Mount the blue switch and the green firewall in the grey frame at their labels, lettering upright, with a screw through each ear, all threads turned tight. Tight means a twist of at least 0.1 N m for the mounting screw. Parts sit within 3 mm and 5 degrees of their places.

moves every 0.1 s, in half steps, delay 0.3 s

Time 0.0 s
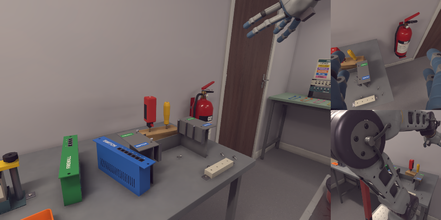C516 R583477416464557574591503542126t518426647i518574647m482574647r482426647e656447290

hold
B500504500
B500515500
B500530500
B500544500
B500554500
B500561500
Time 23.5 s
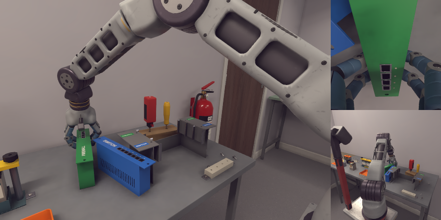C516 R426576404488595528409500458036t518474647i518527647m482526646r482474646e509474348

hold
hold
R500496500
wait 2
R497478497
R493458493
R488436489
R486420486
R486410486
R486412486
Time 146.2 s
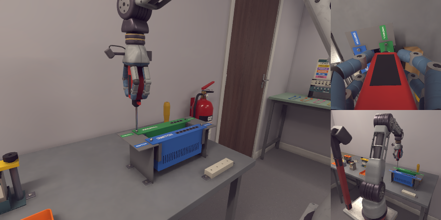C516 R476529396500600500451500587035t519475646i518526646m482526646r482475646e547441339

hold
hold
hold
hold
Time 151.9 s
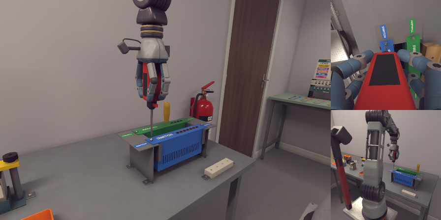C516 R490526379501600500451501587035t519474646i518525646m482526646r482475646e562433326

R500516500
hold
R501514501
R501512501t500524491i500467486
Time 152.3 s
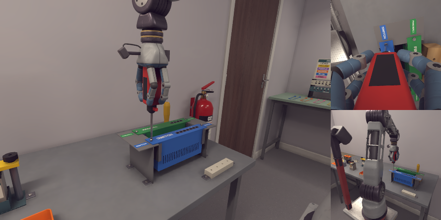C516 R490529379501600500451500587035t519474646i518525646m482526646r482475646e561434326

hold
R500512500
hold
R500512500
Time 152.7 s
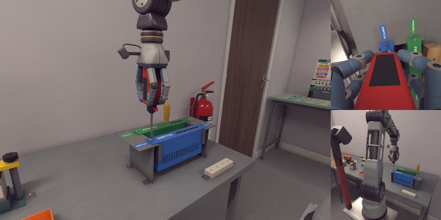C516 R490529379501600500451501587035t519474646i518525646m482526646r482475646e561434326

hold
R500512500
hold
R500512500
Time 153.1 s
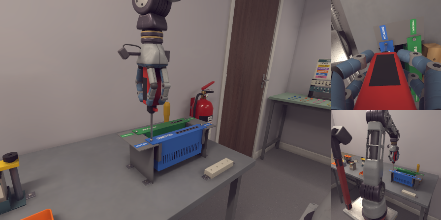C516 R490529379501600500451501587035t519474646i518525646m482526646r482475646e561434326

hold
R500512500
hold
R501514499
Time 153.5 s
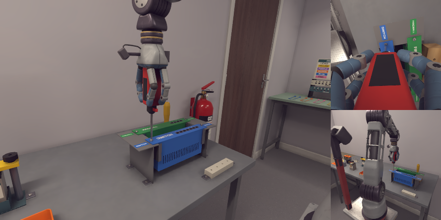C516 R490530379501600500451501587035t519474646i518525646m482526646r482475646e561434327

hold
R500512500
hold
hold
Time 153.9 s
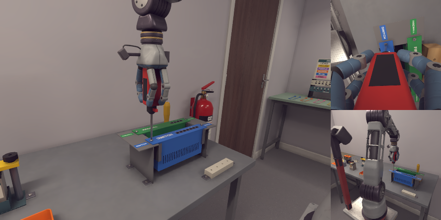C516 R490530379501600500451501587035t519474646i518525646m482526646r482475646e561434327

R500512500
hold
R500512500
hold
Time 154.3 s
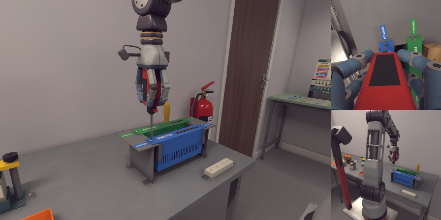C516 R490530379501600500451501587035t519474646i518525646m482526646r482475646e560434327

R500512500500502500500
hold
hold
hold
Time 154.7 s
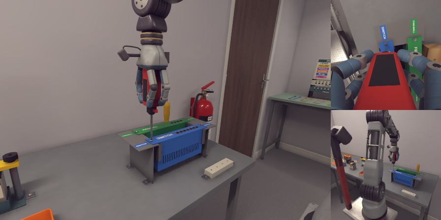C516 R490530379501600500451501587035t519474646i518525646m482526646r482475646e560434327

hold
R501514499
hold
R500512500i500469487
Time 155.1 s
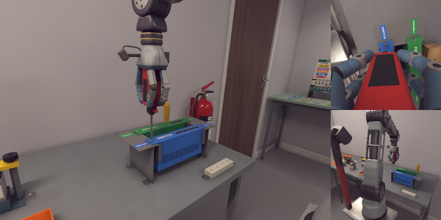C516 R490530379501600500451501587035t519474646i518525646m482527646r482475646e560434327

hold
hold
hold
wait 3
R500514500
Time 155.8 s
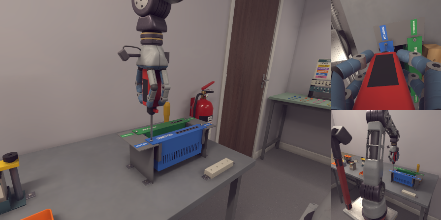C516 R490530379501600500450501587034t519474646i518524646m482527646r482475646e560434327

hold
hold
R500512500
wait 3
R501508499500496500500
R501504499500490500500
R500496500500492500500
R500488500
R501476501
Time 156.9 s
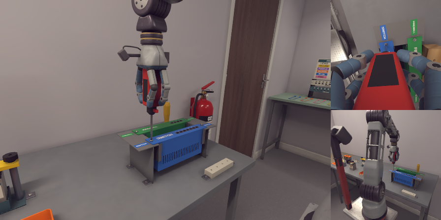C516 R490530379501600500449501586034t519474646i518525646m482527646r482475646e560434327

R504470501
R514478511
R530486524500502500500
R552494542
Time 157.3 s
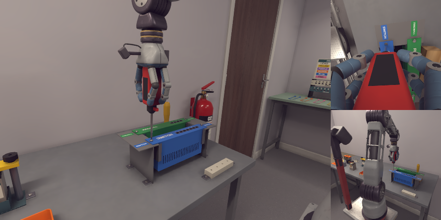C516 R490528379501600500445501584035t519474646i518525646m482526646r482475646e561434326

R566496553500504500500
R576498562
R580498564500504500500
R582498565
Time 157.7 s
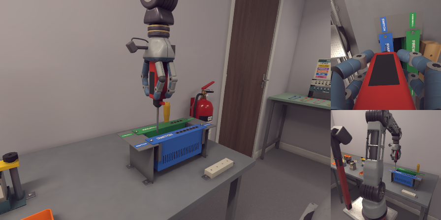C516 R496525383501600500446501584035t519474646i518525646m482526646r482475646e564433326

R582498565501504499500
R583498566501504499500t499524491i501468486m501466486r501533486
R582498565501504499500
R575498561i501468486m501466486r501533486
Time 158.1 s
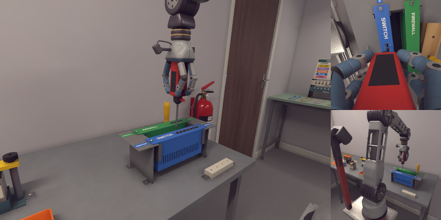C516 R512525396500600499448501586035t519474646i518525646m482526646r482475646e569432328

R566498553501502499500i501468486m501466486r501533486
R549502539i501468486m501466486r501533486
R532504525501502499500i501468486m501466486r501533486
R513504513i501468486m501466486r501533486
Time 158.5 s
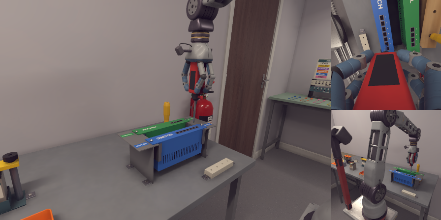C516 R529525410500600500450501587035t519474646i518525646m482526646r482475646e572433332

R504500504i501468486m501466486r501533486
Ri501468486m501466486r501533486
Ri501468486m501466486r501533486
R500500500i501468486m501466486r501533486
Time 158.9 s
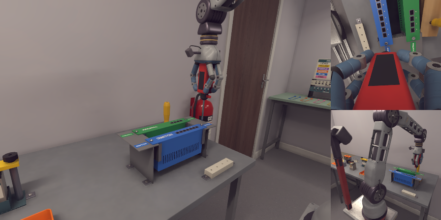C516 R536526416501600500451500587035t519474646i518525646m482526646r482475646e573433334

R499508499i501468486m501466486r501533486
R499518499i501468486m501466486r501533486
R499520499i501468486m501466486r501533486
R500516500i502468486m502466486r502533486
R500514500i502468486m502466486r502533486
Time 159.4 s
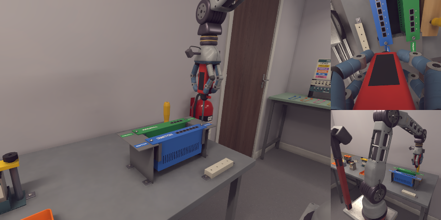C516 R536527416501600500451500587035t519474646i518525646m482526646r482475646e573433335

Ri502468486m502466486r502533486
Ri502468487m502466486r502533486
Ri502468487m502466486r502533486
Ri502468487m502466486r502533486
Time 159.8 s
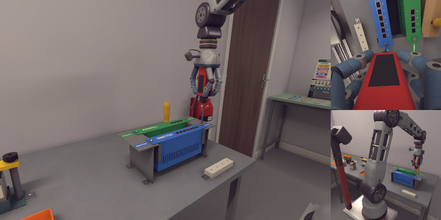C516 R536529416501600500451500587035t519474646i518525646m482526646r482475646e573434335

Ri502468486m502466486r502533486
Ri502468486m502466486r502533486
Ri502468487m502466486r502533486
Ri502468487m502466486r502533486
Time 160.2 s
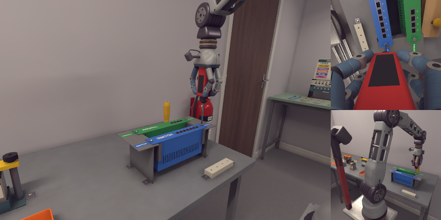C516 R536529416501600500451500587035t519474646i518525646m482526646r482475646e573434335

Ri502468487m502466486r502533486
Ri502468486m502466486r502533486
R501512499i502468486m502466486r502533486
Ri502468487m502466486r502533486
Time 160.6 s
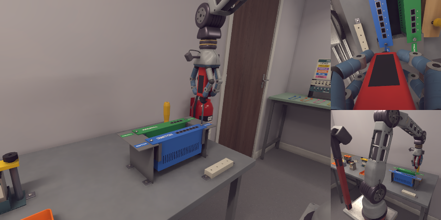C516 R536529416501600500451500587035t519474646i518525646m482526646r482475646e573434336

Ri502468487m502466486r502533486
R500512500i502468487m502466486r502533486
Ri502468486m502466486r502533486
Ri502468486m502466486r502533486
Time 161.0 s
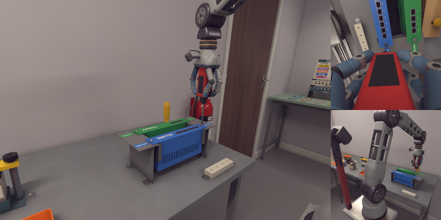C516 R536530416501600500451500587035t519474646i518525646m482526646r482475646e573434335

R500512500i502468487m502466486r502533486
Ri502468487m502466486r502533486
Ri502468487m502466486r502533486
R501512501i502468486m502466486r502533486
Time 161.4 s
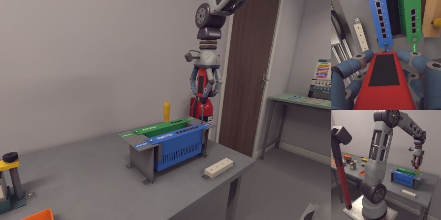C516 R536530416501600500451500587035t519474646i518525646m482526646r482475646e573434335

Ri502468486m502466486r502533486
R500512500i502468487m502466486r502533486
Ri502468487m502466486r502533486
R501512499i502468487m502466486r502533486
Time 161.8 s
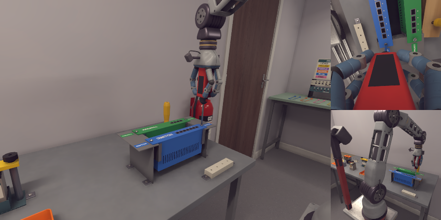C516 R536530416501600500451500587035t519474646i518525646m482526646r482475646e573434336

Ri502468486m502466486r502533486
R500512500i502468486m502466486r502533486
Ri502468486m502466486r502533486
Ri502469487m502466486r502533486
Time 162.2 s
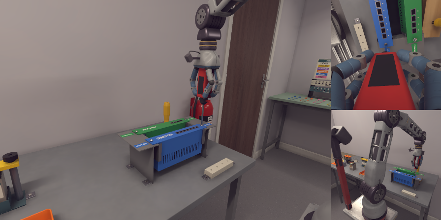C516 R536530416501600500451500587035t519474646i518525646m482526646r482475646e573434336

Rt499524491i502469487m502466486r502533486
Ri502469487m502466486r502532486
Ri502469487m502466486r502532486
Ri502470487m502466486r502532486
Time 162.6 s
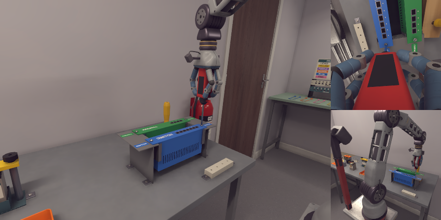C516 R536530416501600500451500587034t519474646i518524646m482527646r482475646e572434336

Ri502470487m502466486r502532486
R501514499i502470487m502466486r502532486
Ri502470487m502466486r502532486
R501512501i502470487m502466486r502532486
Ri502470487m502466486r502532486
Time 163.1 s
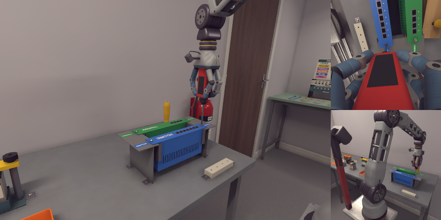C516 R536530416501600500450500586034t519474646i518524646m482527646r482476646e572434336

Ri502470487m502466486r502532486
Ri502470487m502466486r502532486
Ri502470487m502466486r502532486
Ri502470487m502466486r502532486
Ri502470487m502466486r502532486
Ri502470487m502466485r502532486
Ri502470487m502466485r502532486
Ri502470487m502466485r502532486
Ri502470488m502466486r502532487
Ri502470487m502466485r502532486
R500512500500502500500i502470487m502466485r502532486
R500508500500496500500i502470487m502466485r502532486
R500504500500492500500i502470487m502466485r502532486
R500496500500494500500i502469487m502466486r502532486
